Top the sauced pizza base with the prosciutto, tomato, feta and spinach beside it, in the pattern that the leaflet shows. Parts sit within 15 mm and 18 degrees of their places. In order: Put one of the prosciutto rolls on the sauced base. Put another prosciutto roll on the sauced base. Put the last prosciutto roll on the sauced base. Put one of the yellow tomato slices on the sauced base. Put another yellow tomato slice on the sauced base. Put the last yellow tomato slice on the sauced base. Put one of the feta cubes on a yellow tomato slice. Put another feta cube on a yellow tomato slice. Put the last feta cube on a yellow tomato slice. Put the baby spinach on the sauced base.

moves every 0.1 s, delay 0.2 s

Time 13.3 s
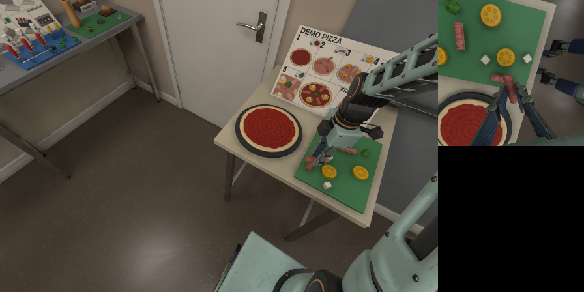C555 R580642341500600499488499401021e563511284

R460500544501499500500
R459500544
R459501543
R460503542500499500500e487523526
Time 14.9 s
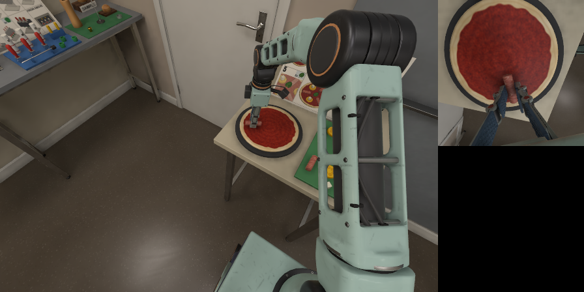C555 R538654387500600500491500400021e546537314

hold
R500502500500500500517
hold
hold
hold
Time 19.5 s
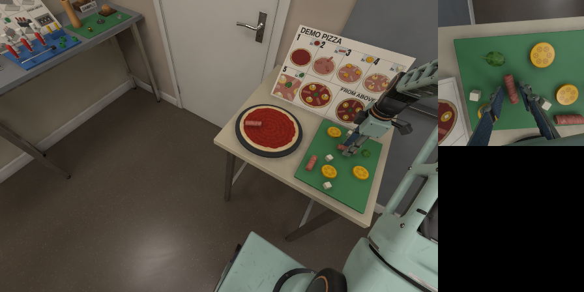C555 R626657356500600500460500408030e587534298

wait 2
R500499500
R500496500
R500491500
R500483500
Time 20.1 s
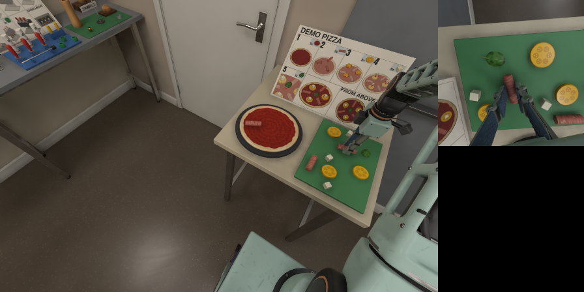C555 R626656356500600500460500408021e587534298

R500479500
R500480500e499491492
R500485500
R500492500
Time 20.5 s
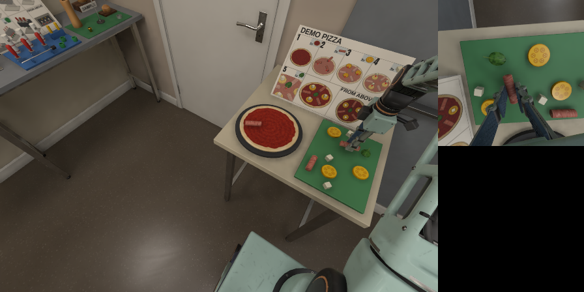C555 R626649356500600500460500408021e586530295

hold
hold
hold
R497499502500498500500
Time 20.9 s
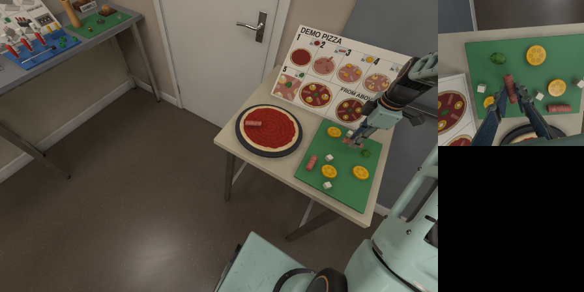C555 R626646356500600500460500408021e586529294

R492498506500495500500
R481494514500488500500
R470492522500480500500
R459492529500474500500
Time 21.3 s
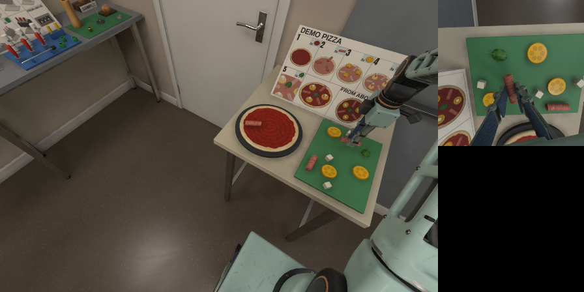C555 R622645359500600500468500405021e584529295

R454494533500470500500
R452496535500469500500
R450499536500468501500
R452500534500469501500
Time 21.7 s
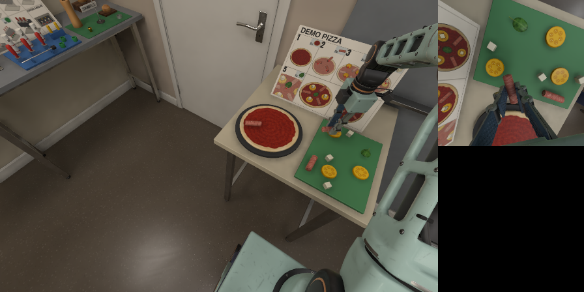C555 R603642373500600500511500401021e578531301

R452501535500469500500
R451502535501469500500
R451505535501469501500
R457506531500472501500
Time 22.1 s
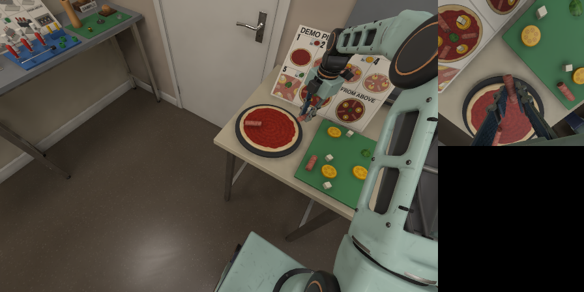C555 R582642389500600500555500416021e571538309

R465508525500477500500
R477510517501484500500
R488513509501492500500
R496516503
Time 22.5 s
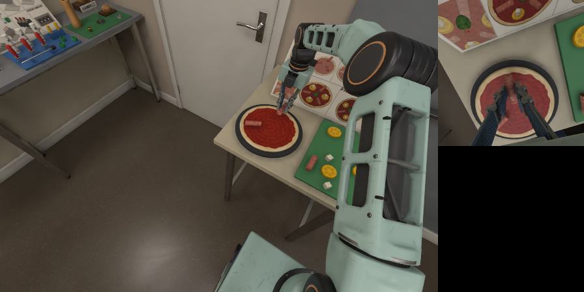C555 R567646400500600499580499441021e565548317

R499518500
R500515500
R501511499e505505501
R500506500
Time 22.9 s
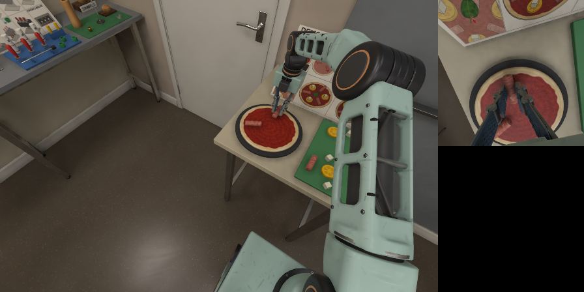C555 R566653401500600499582500442021e564552319

hold
hold
R500501500500500500517
hold
hold
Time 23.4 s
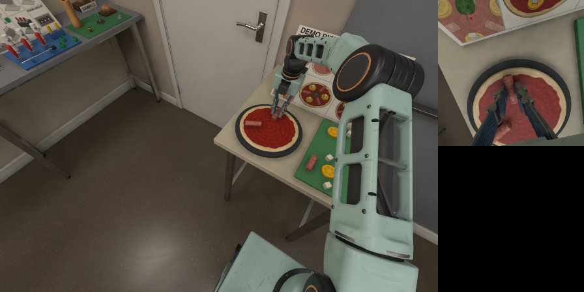C555 R566654401500600500582500442021e565553319

hold
hold
R501497500
R501492500
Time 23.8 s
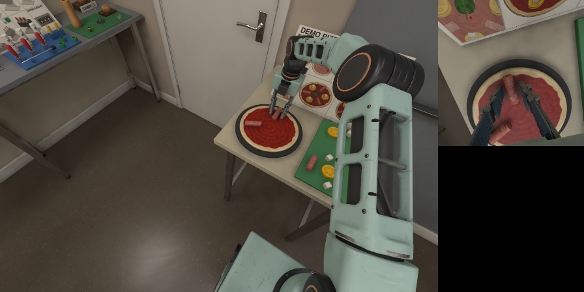C555 R566654401500600500582500442038e565553319

R501482497
R503474491
R509473477
R514479464500501500500
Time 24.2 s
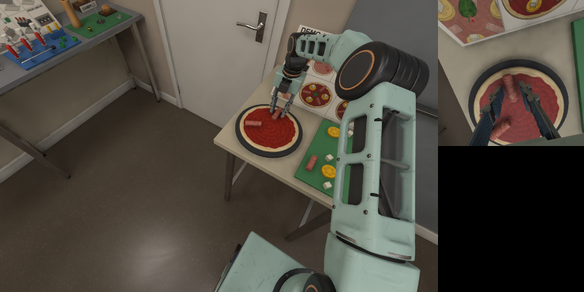C555 R566649399500600500582500442038e566547316

R519487452
R521494446
R522498444499501501500
R522501443
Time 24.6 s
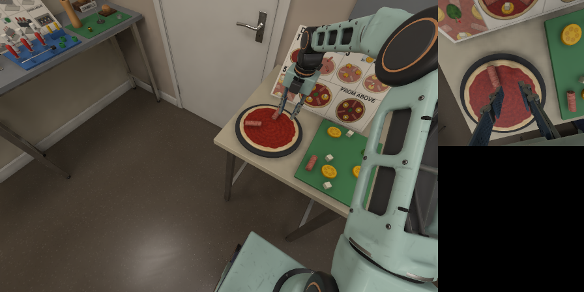C555 R573641383501600501581500441038e571529303

R521505443499501500500
R521509444499501500500
R519513449499501500500
R516515458
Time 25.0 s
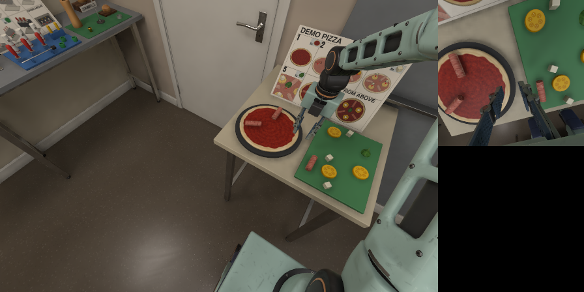C555 R582643358500600501580500440038e574517288

R510512472499501500500
R506507485
hold
R501501499499500500500
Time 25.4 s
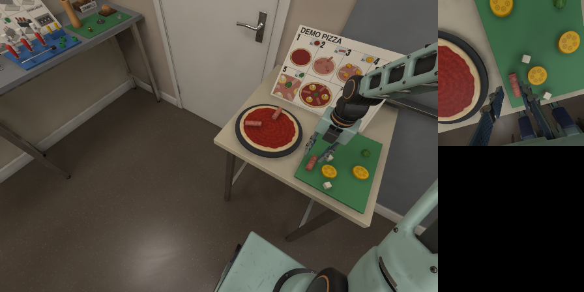C555 R587648342500600501580501439038e576514283

hold
hold
R499506500e505504502
R499513499e507507506
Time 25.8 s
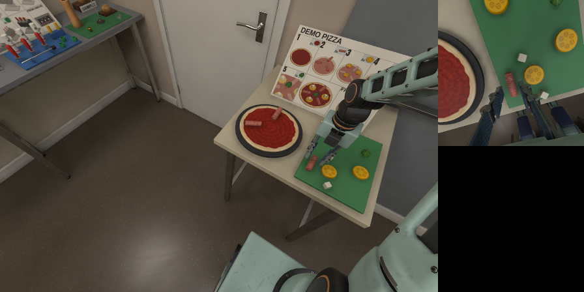C555 R588649341500600500580500439038e576515283

R500516499
R500515500
R500511499
R500508500
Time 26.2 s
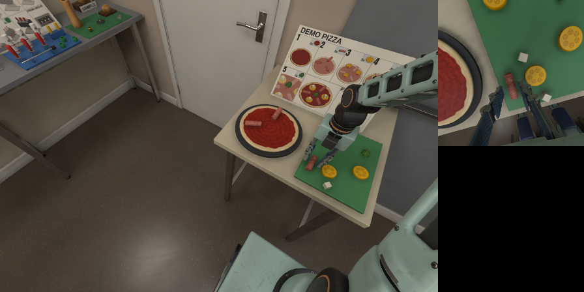C555 R588654341500600500579500439038e579518286

hold
hold
hold
R500500500500500500480
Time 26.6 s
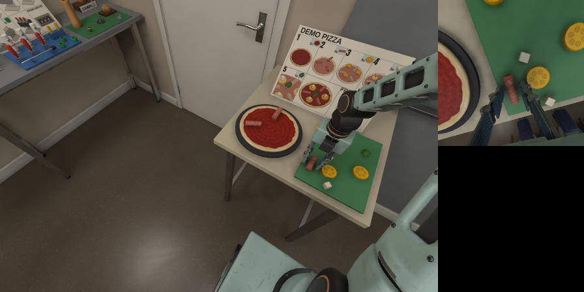C555 R588657341500600500580500439038e579519287

hold
hold
hold
hold
hold
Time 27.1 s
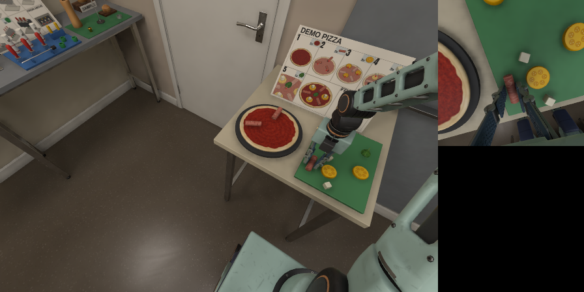C555 R588657341500600500580500439021e579519287

R500499499
R500496500
R500491500
R500483500
R500478500
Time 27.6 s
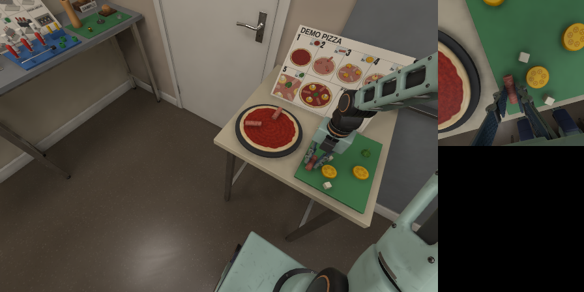C555 R588655341500600500579500439021e579518286

R500481500
R500486500
R500492500
hold
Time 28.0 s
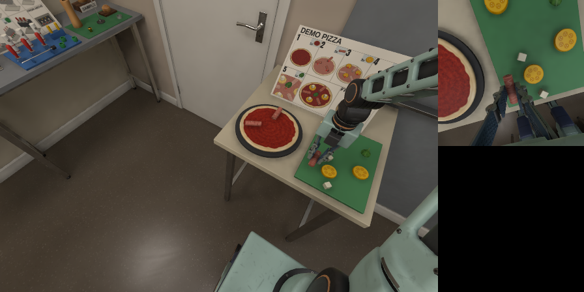C555 R588647341500600500579500439021e577514281

hold
hold
hold
R499499502500498500500
R495498506500494500500
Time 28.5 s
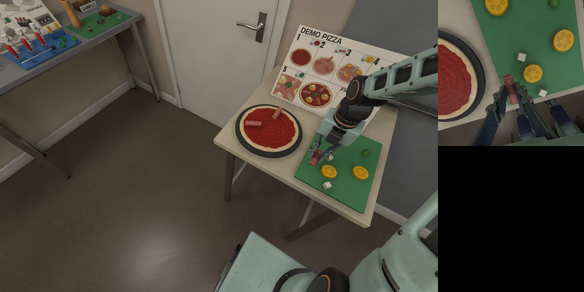C555 R588646341500600500580500439021e576514281

R488494514500485500500
R480491522500475500500
R473491528500468500500
R470494532500464500500
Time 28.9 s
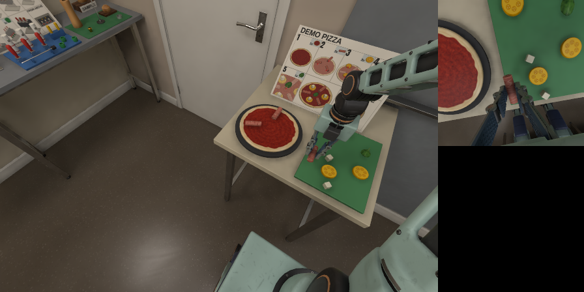C555 R583644347500600500591500458021e576515283

R469499533500462501500
R469503533501462501500
R473505529501467501500
R476507525501472500500
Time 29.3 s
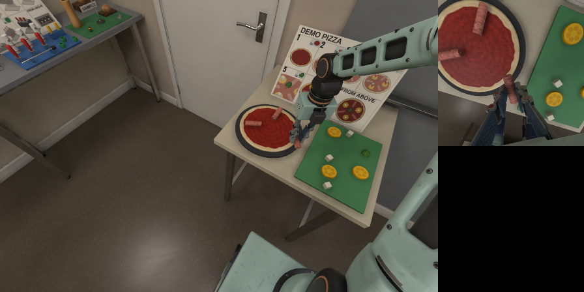C555 R570643361500600499599500513021e576521291

R485510516501482500500
R492513508501491500500
R497516503501496500500
R500518500
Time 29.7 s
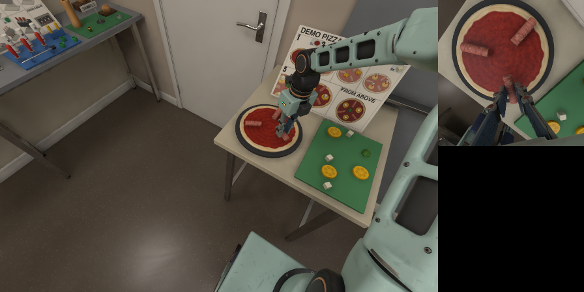C555 R563647369500600500591500541021e576527298

R500516500
R500511500
R500505500
hold
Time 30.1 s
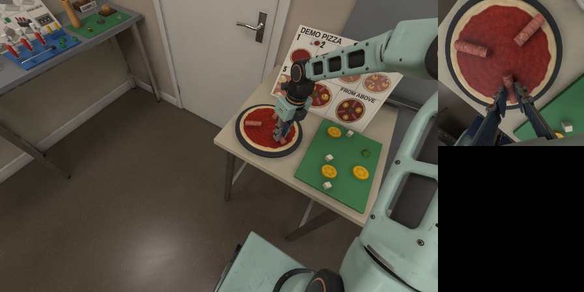C555 R562654369500600500591500542021e576530301

hold
hold
R500501500500500500540
R500501500500500500540
R500500500500500500540
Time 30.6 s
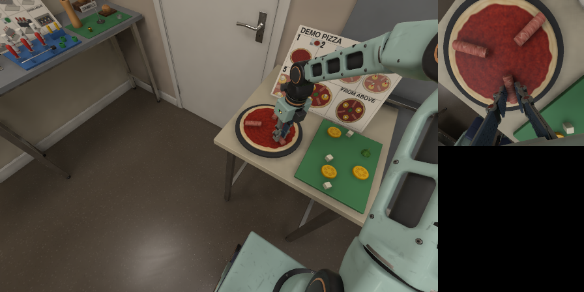C555 R562654369500600500591500542021e576530301

R500500500500500501540
R500500500500500501530
hold
hold
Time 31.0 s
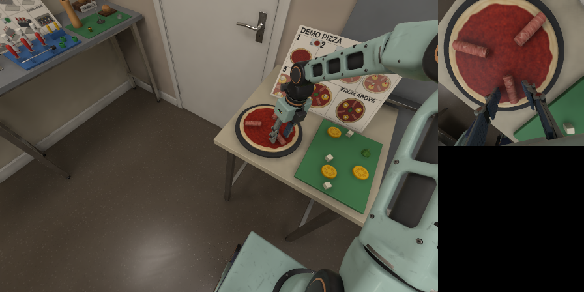C555 R562654369500600500591500542067e577530301

hold
R500499499
R500497500
R501492500
R503483498e503492492
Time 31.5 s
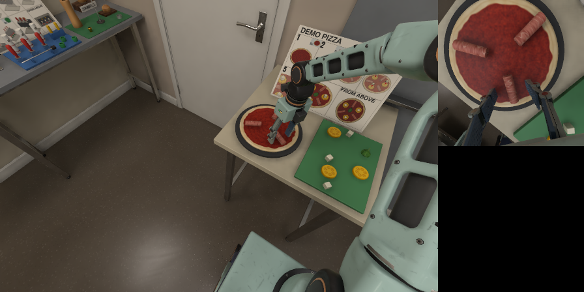C555 R562654369499600500591500542070e577530301

R506475495e504487486
R515475487500501500500e506484480
R524480479
R532488471499502500500
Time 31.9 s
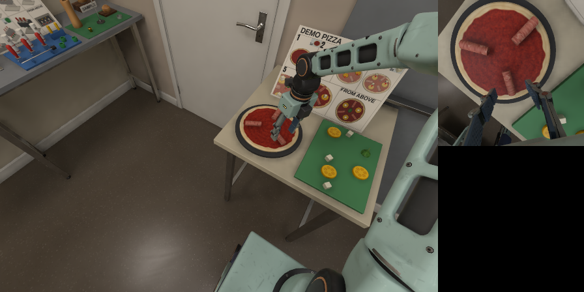C555 R566645366500600500591500542070e578525295

R537495468499502500500
R538500467500502500500
R538502466500502500500
R538505466499502500500
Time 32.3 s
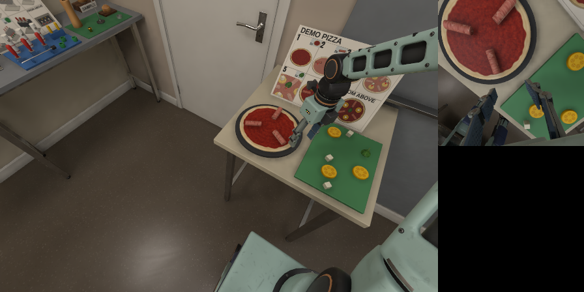C555 R581641352500600500592500539070e583518283

R538510467499502500500
R534515470
R528516475500501500500
R518512484
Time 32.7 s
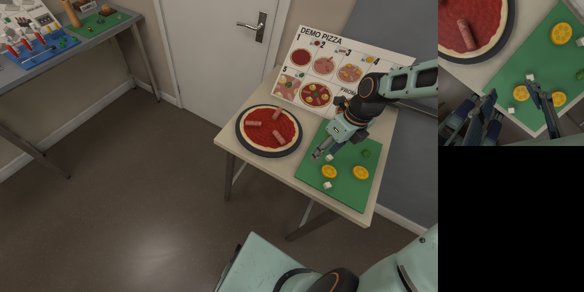C555 R597646338500600500593500537070e588516274

R510507491
R503503497
hold
hold
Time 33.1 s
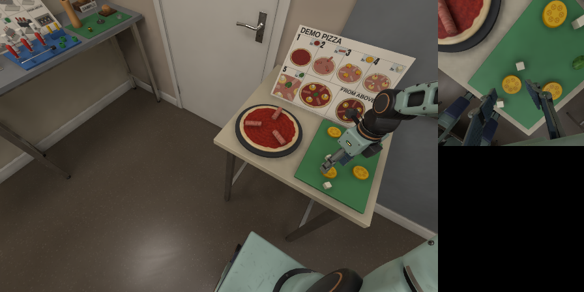C555 R602649333500600500593500536070e591517272

R500500500500501500500
hold
R500501500
R501506500
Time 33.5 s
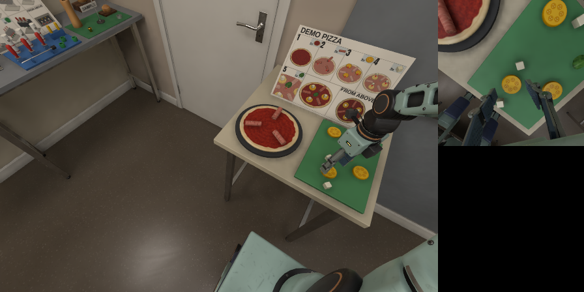C555 R602649333500600500593500536070e591517273

R501512499
R501516499e508509506
R501515500
R500512500
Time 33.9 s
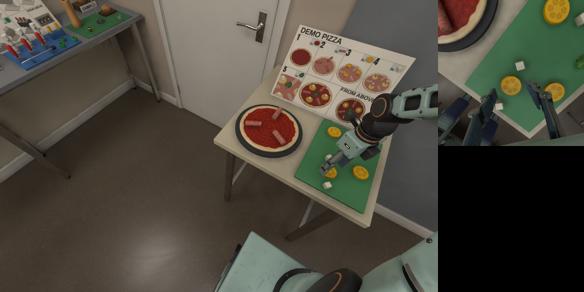C555 R603654333500600500593500536070e593519274

R500507500
hold
R500501500
hold
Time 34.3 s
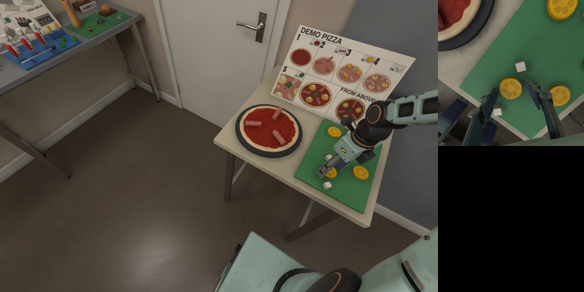C555 R603657333500600500593500536070e594521276

hold
R500500500500500500478
hold
hold
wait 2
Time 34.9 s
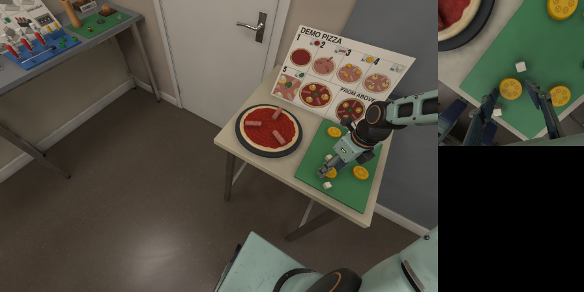C555 R603657333500600500593500536057e594521276

hold
hold
hold
R500495500
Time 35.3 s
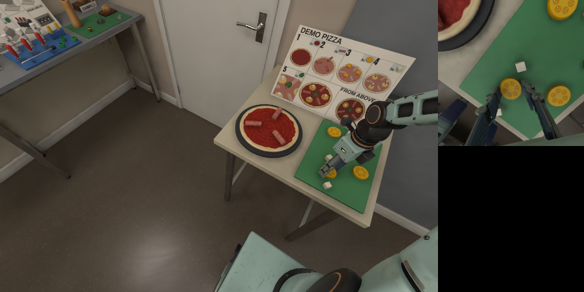C555 R603657333500600500593500536050e594521276

R500490500
R500483500
R500480500
R501481500
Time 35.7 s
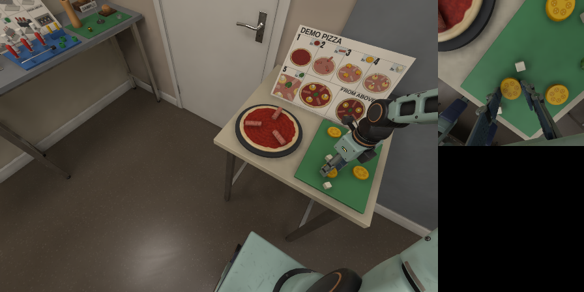C555 R603654333500600500593500536049e593519274

R500485501
R500492500
hold
hold
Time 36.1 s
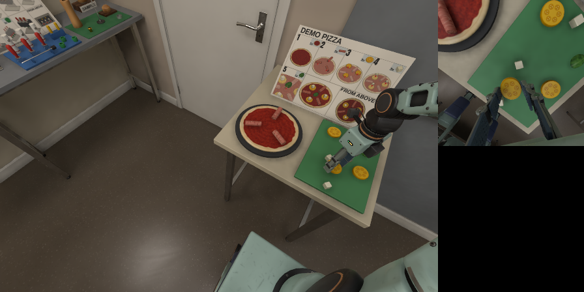C555 R603647333500600500593500536048e591516271

hold
R498499503
R494497508
R485494519
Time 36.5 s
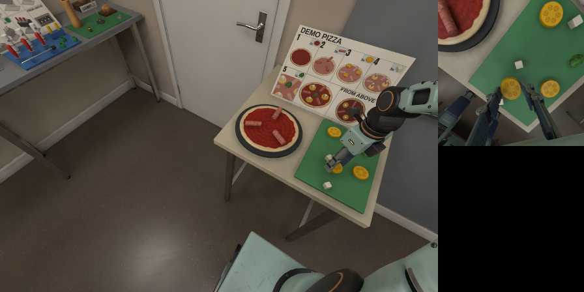C555 R602647333500600500593500536048e591516271

R476491529
R468491539500499499500
R464493544
R463496546500499500500
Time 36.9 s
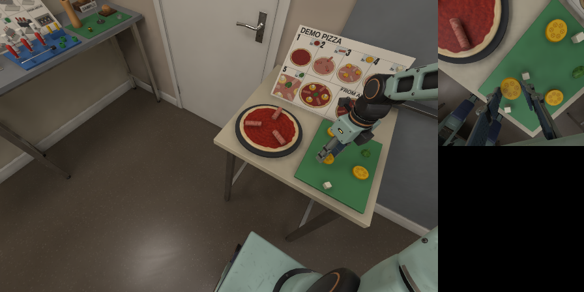C555 R593643345500600500593500536048e587517278

R463499545500499500500
R463500545500499500500e490520532
R462500547501498500500
R463501545
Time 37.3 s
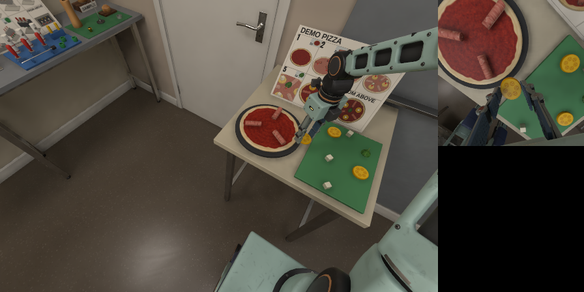C555 R577642365500600499593500537048e582525293

R463501545501499500500
R463503546
R464505545501499500500
R467506540
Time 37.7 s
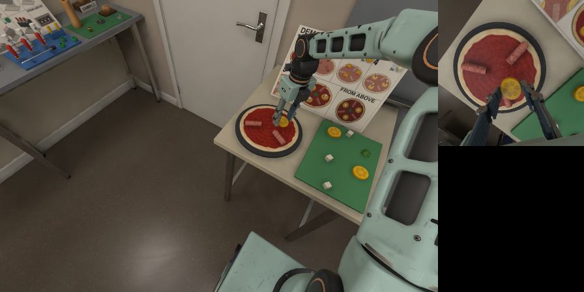C555 R561643385500600499592500539048e574536307

R472507534501499500500
R482510522
R491514511
R497517504
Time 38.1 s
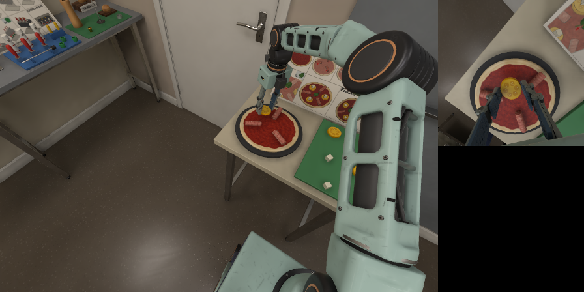C555 R549646399500600499592501540048e564549318

R500518501
R501515500
R500511500
R500506500
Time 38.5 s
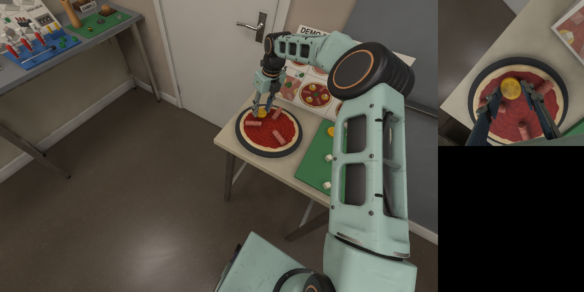C555 R548653401500600500592500540048e563553320

hold
hold
R500501500500500500521
hold
hold
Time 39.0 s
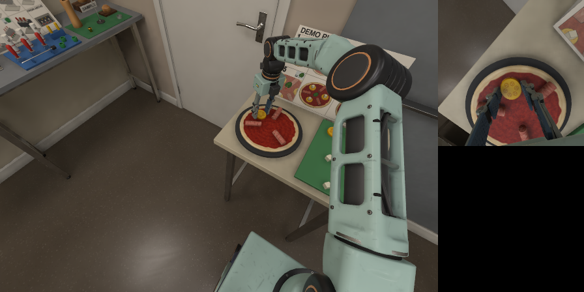C555 R548655401500600500592500540048e563554320

hold
hold
hold
R500498500
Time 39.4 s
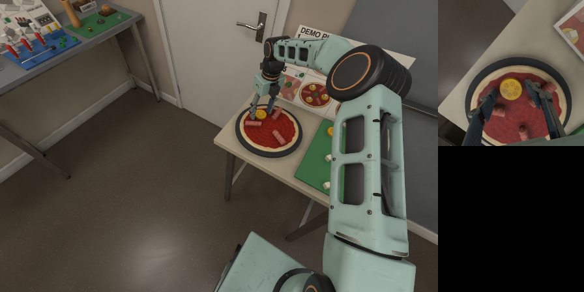C555 R548655401500600500592500540070e563554320

R500494500
R502487499
R506478498
R516474495
